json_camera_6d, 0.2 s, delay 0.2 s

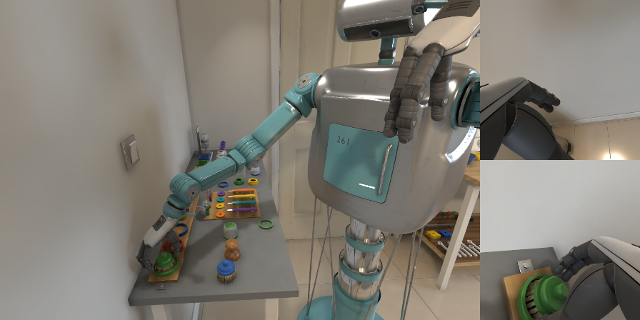R -225 291 721, 4 92 39, -81 26 -53, 63, tips 15 6 124, 24 84 125, 7 83 125. L 224 -50 308, 5 93 37, 82 -25 52, 96, tips 15 12 123, 21 -106 124, 4 -106 125. Base. Camera 570, -5 -93 -37
{"right": {"position": [-0.225, 0.291, 0.721], "rotation": [0.590, 0.294, -0.752, -0.807, 0.263, -0.529], "gripper": 0.063, "thumb": [0.015, 0.006, 0.124], "index": [0.024, 0.084, 0.125], "middle": [0.007, 0.083, 0.125]}, "left": {"position": [0.224, -0.050, 0.308], "rotation": [-0.571, -0.276, 0.773, 0.820, -0.250, 0.515], "gripper": 0.096, "thumb": [0.015, 0.012, 0.123], "index": [0.021, -0.106, 0.124], "middle": [0.004, -0.106, 0.125]}, "base": [0.000, 0.000, 0.000]}

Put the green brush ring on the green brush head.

{"right": {"position": [-0.221, 0.242, 0.706], "rotation": [0.611, 0.288, -0.737, -0.791, 0.270, -0.550], "gripper": 0.074, "thumb": [0.015, 0.002, 0.124], "index": [0.024, 0.091, 0.125], "middle": [0.007, 0.091, 0.125]}, "left": {"position": [0.224, -0.050, 0.308], "rotation": [-0.571, -0.276, 0.774, 0.820, -0.251, 0.515], "gripper": 0.096, "thumb": [0.015, 0.012, 0.123], "index": [0.021, -0.106, 0.124], "middle": [0.004, -0.106, 0.125]}, "base": [0.000, 0.000, 0.000]}
